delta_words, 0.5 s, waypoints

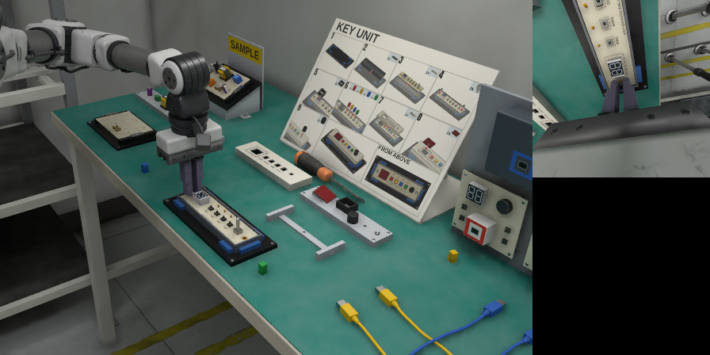R -127 565 959, 1 100 1, -81 1 -59, 9. Base. Camera 602, 1 49 87, 100 -2 0

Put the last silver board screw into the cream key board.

R right 3 up 12 open 6
